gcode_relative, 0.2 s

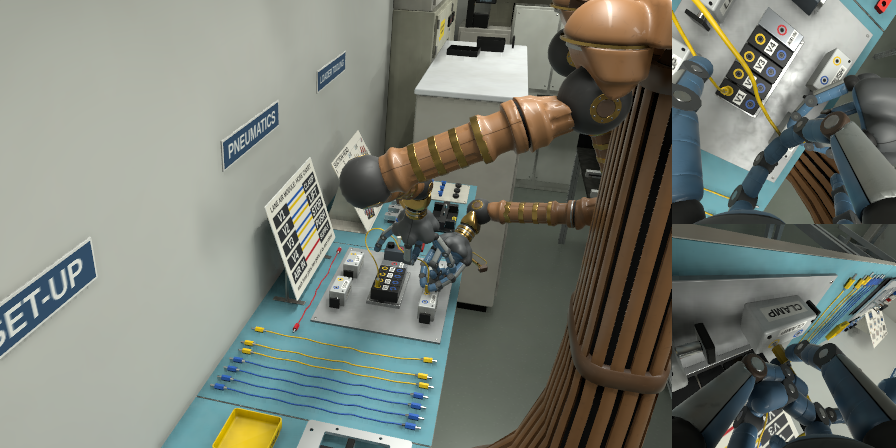R 376 -176 88, 42 67 -61, 34 51 79, 0, tips 0 23 143, 14 2 180, 0 -21 108, -13 2 179. L 426 -167 175, 0 -31 -95, -17 -94 30, 0, tips 0 7 164, 115 0 177, 0 -7 163, -116 0 177. Base. Camera 252 1447 1071, 22 -87 -44, -97 -26 2

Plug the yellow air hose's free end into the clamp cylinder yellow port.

T1 G91 G1 X-0.4 Y-0.2 Z-6.6
T2 G91 G1 X0.0 Y0.1 Z-0.9 A0.0 B0.0 C0.0 S0.2
